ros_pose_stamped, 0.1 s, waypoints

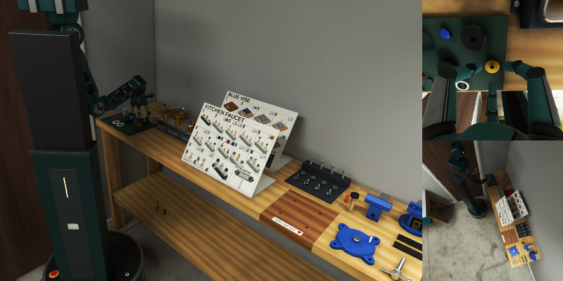R 388 -220 65, 0 0 -100, -97 -24 0, 46, tips 0 -31 152, 27 16 152, -27 16 153. Base. Camera -1285 -526 791, 89 -6 -45, -4 -100 5
pose: {position: {x: 0.3878, y: -0.2201, z: 0.0653}, orientation: {x: 0.787, y: -0.617, z: 0.001, w: 0.000}}
gripper: {position: 0.0457}
thumb: {thumb_x: 0.0000, thumb_y: -0.0311, thumb_z: 0.1524}
index: {index_x: 0.0270, index_y: 0.0156, index_z: 0.1524}
middle: {middle_x: -0.0270, middle_y: 0.0156, middle_z: 0.1528}
base: {forward: 0.0000, left: 0.0000, turn_left: 0.000}

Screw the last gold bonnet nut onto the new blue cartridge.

pose: {position: {x: 0.3878, y: -0.2168, z: 0.0481}, orientation: {x: 0.787, y: -0.617, z: 0.000, w: 0.000}}
thumb: {thumb_x: 0.0000, thumb_y: -0.0304, thumb_z: 0.1520}
index: {index_x: 0.0273, index_y: 0.0152, index_z: 0.1523}
middle: {middle_x: -0.0264, middle_y: 0.0148, middle_z: 0.1528}
base: {forward: 0.0003, left: 0.0000, turn_left: -0.001}
